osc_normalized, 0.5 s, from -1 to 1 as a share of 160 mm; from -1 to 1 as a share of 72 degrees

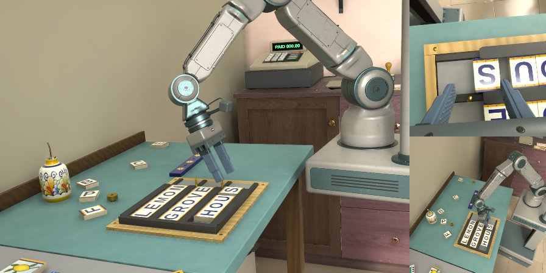R 313 391 60, -40 -5 -92, -14 99 1, 60. Base. Camera -225 1309 398, 52 -82 -22, -85 -52 -8

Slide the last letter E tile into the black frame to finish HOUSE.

[0.542, -0.413, 0.032, 0.011, -0.086, -0.001, -0.08, 0.000, 0.000, 0.000]
